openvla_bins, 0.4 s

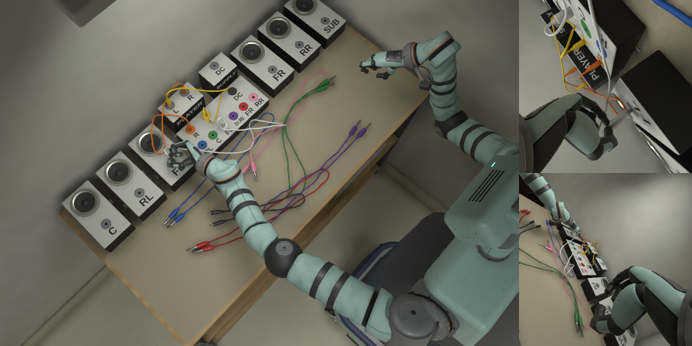R 303 -267 1358, -25 28 93, -94 -29 -17, 12, tips 14 22 90, 14 57 92, 6 36 62. L -259 -45 1411, -96 19 22, 10 93 -36, 0, tips 15 -31 90, 17 -46 92, 6 -37 57. Base. Camera 1421, 0 -34 -94

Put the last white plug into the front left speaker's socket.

128 128 128 128 128 128 40 128 128 128 128 128 128 128 128 128 130 128 128 128 128 128 3 127 135 131 127 120 131 128 128 129 128 128 128
